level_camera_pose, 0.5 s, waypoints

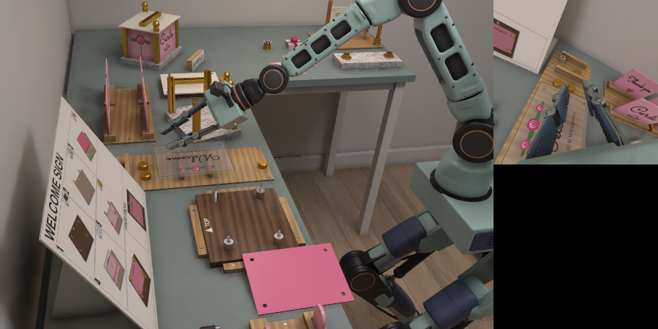R -140 658 1058, -83 55 -8, -46 -61 64, 29. Base. Camera 761, 3 57 82, 100 -6 0
R465664515417555492454439564029 B500500500

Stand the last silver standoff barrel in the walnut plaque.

R445670505429569485465485593029
